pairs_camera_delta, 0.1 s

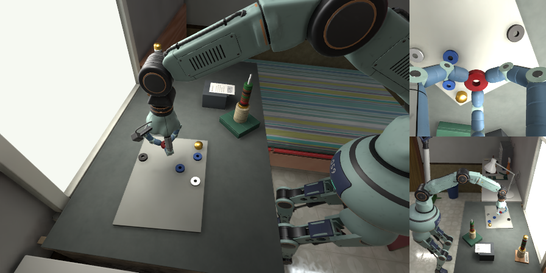R -125 29 613, -9 67 74, -38 -71 59, 26, tips 0 -22 131, 17 10 131, -18 10 131. Base. Camera 573, 5 -67 -74

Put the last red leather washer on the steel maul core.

position x=+36 y=-39 z=-5 rotation rx=-0.2 ry=+2.1 rz=+1.6 grip=-15 thumb thumb_x=+0 thumb_y=+5 thumb_z=-3 index index_x=-8 index_y=-5 index_z=-5 middle middle_x=+9 middle_y=-5 middle_z=-5 | base forward=+0 left=+0 turn_left=+0.0
